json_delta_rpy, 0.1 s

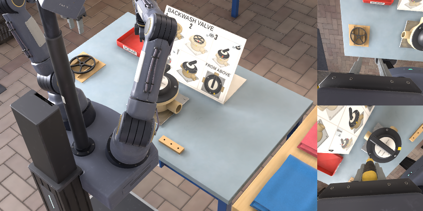R 455 98 255, 0 0 -100, -77 -64 0, 29. L 326 376 308, 0 0 -100, -1 -100 0, 46. Base. Camera -645 -980 1540, 50 47 -73, 65 -76 -5

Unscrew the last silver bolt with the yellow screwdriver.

{"right": {"position": {"x": -0.5, "y": -0.4, "z": 0.0}, "rotation": {"roll": 0.1, "pitch": 0.0, "yaw": 12.8}, "grip": 0.00}}
